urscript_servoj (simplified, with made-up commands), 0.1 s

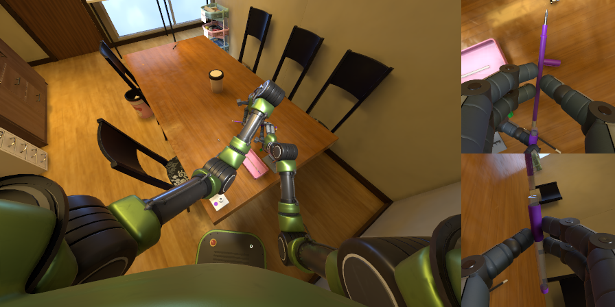R joints -6 2 112 17 -68 4, 672 -117 144, 98 20 -6, 11 -29 95, 5, tips 0 -12 145, 12 10 146, -12 10 146. L joints -32 44 78 -38 -94 -156, 657 -18 184, -1 29 -96, 98 18 5, 1, tips 0 10 145, 12 -8 147, -12 -8 147. Torso joints 519. Base. Camera 104 5 741, 54 5 -84, 9 -100 0
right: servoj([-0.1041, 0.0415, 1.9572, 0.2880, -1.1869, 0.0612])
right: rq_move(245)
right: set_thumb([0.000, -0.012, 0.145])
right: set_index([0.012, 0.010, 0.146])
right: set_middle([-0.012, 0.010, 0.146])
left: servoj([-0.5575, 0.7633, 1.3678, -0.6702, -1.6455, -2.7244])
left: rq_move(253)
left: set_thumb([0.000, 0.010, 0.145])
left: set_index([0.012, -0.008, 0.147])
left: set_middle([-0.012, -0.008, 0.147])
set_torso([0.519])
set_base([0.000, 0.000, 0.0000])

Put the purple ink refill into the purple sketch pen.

right: rq_move(255)
right: set_thumb([0.000, 0.003, 0.138])
right: set_index([0.012, -0.002, 0.141])
right: set_middle([-0.012, -0.002, 0.141])
left: servoj([-0.5565, 0.7668, 1.3583, -0.6663, -1.6376, -2.7268])
left: rq_move(255)
left: set_thumb([0.000, 0.005, 0.143])
left: set_index([0.012, -0.004, 0.145])
left: set_middle([-0.012, -0.004, 0.145])
set_base([0.000, 0.000, -0.0001])
